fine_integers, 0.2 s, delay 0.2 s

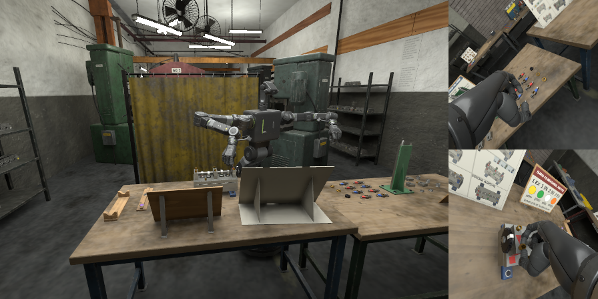R 284 -511 140, 1 0 -100, 57 -82 0, 0, tips 13 35 106, 23 56 108, 7 45 70, -10 41 62, -22 41 56. L 412 360 204, 5 -5 -100, -77 63 -7, 12, tips 17 -28 107, 18 -66 108, 6 -43 74, -10 -40 66, -22 -39 60. Base. Camera 1312 -1233 590, -81 53 -26, 55 84 -1
28384,-51137,14037,29952,9397,89,16,1348,3522,10623,2257,5595,10795,664,4481,6959,-1017,4138,6214,-2185,4099,5595,41202,35953,20423,-13286,28167,-968,1204,1739,-2763,10671,1761,-6594,10818,626,-4340,7405,-969,-3997,6638,-2173,-3877,5977,0,0,0

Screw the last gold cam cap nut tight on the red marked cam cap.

28374,-51126,14053,29949,9394,101,0,2038,4187,10230,1957,4995,10395,662,4480,6968,-1020,4139,6231,-2118,4107,5514,41172,35966,20434,-13285,28167,-964,1232,1729,-2763,10671,1790,-6613,10800,625,-4402,7346,-971,-4000,6642,-2158,-3870,5977,0,-2,0
